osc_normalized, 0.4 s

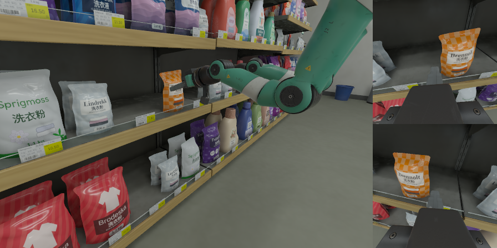R 540 -77 662, 91 15 -38, 17 -99 1, 0. L 542 140 663, 92 -8 -37, -8 -100 0, 0. Base. Camera -6 732 807, 59 -73 -35, -77 -63 2

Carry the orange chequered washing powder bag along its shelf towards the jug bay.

[0.005, 0.004, 0.007, 0.004, -0.010, -0.004, 0.99, 0.007, 0.001, 0.011, 0.000, 0.000, 0.000, 1.00, 0.000, 0.000, 0.000]
